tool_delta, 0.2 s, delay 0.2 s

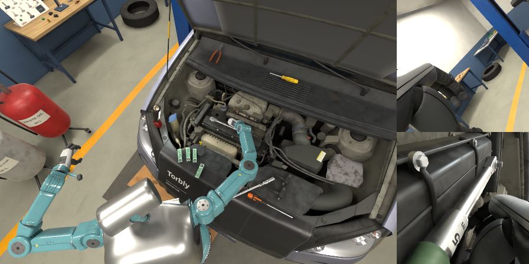R 199 1173 714, 41 71 58, -85 7 52, 36, tips 9 11 124, 14 79 125, 6 45 63. L -699 887 372, -9 86 49, 16 50 -85, 46, tips 15 -16 124, 21 -77 125, 4 -77 125. Base. Camera 2006, -6 88 48, 100 7 0

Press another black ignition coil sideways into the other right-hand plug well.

R500500502500500500485t508533494i504468492m500500500 L502499501500500500499t500500500i499499500m500500500
